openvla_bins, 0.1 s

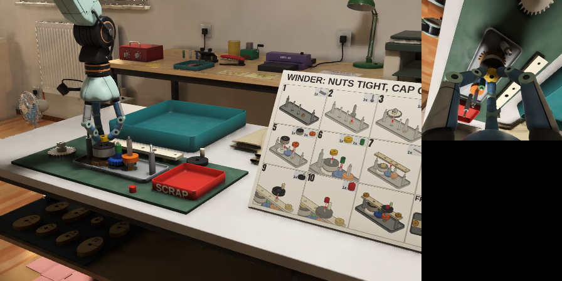R -267 -15 1252, 1 95 31, 54 -26 80, 22, tips 0 -20 146, 16 9 146, -16 9 146. Base. Camera 460, -1 -95 -31

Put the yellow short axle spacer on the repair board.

128 127 128 128 128 128 13 128 128 128 128 128 128 128 128 128 128 128 128
